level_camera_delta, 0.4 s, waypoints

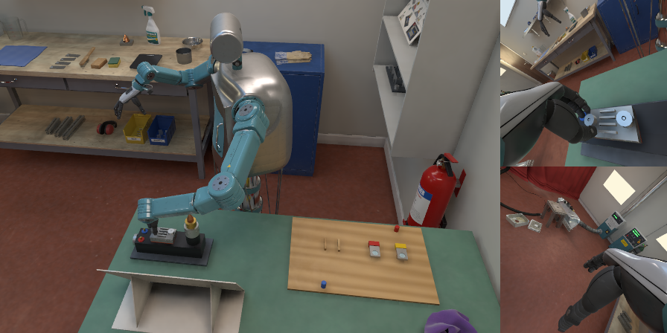R -566 1034 1642, 0 100 0, -97 0 -25, 96, tips 15 -12 123, 21 106 124, 4 106 125. L -379 1162 1051, 1 100 -1, 46 -1 -89, 27, tips 15 -26 125, 24 -68 125, 6 -68 125. Base. Camera 1283, -1 64 77, 100 1 0

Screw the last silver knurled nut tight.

R500500500500500500500 L501500501501429501501t500501500i501499501m500500500 B500500500
